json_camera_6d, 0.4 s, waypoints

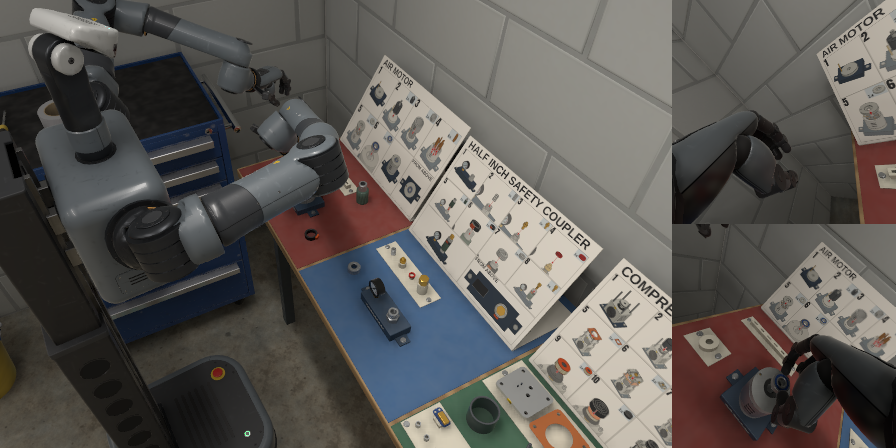R -84 -138 1443, -4 70 71, 73 -47 50, 11, tips 17 27 108, 26 64 109, 6 45 64, -14 43 57. L -164 -375 1560, 20 42 88, -46 83 -30, 26, tips 17 -26 123, 25 -68 124, 6 -68 124, -13 -41 67. Base. Camera 1861, 0 -70 -71
{"right": {"position": [-0.084, -0.138, 1.443], "rotation": [-0.681, -0.544, 0.490, 0.731, -0.465, 0.500], "gripper": 0.011, "thumb": [0.017, 0.027, 0.108], "index": [0.026, 0.064, 0.109], "middle": [0.006, 0.045, 0.064], "ring": [-0.014, 0.043, 0.057]}, "left": {"position": [-0.164, -0.375, 1.560], "rotation": [0.864, 0.353, -0.359, -0.465, 0.834, -0.297], "gripper": 0.026, "thumb": [0.017, -0.026, 0.123], "index": [0.025, -0.068, 0.124], "middle": [0.006, -0.068, 0.124], "ring": [-0.013, -0.041, 0.067]}, "base": [0.000, 0.000, 0.000]}

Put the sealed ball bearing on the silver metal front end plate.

{"right": {"position": [-0.084, -0.134, 1.448], "rotation": [-0.681, -0.550, 0.483, 0.730, -0.459, 0.505], "gripper": 0.000, "thumb": [0.018, 0.030, 0.106], "index": [0.026, 0.057, 0.106], "middle": [0.006, 0.045, 0.064], "ring": [-0.013, 0.043, 0.057]}, "left": {"position": [-0.163, -0.375, 1.559], "rotation": [0.864, 0.353, -0.359, -0.465, 0.834, -0.297], "gripper": 0.026, "thumb": [0.017, -0.026, 0.123], "index": [0.026, -0.068, 0.124], "middle": [0.006, -0.068, 0.124], "ring": [-0.013, -0.041, 0.066]}, "base": [0.000, 0.000, 0.000]}
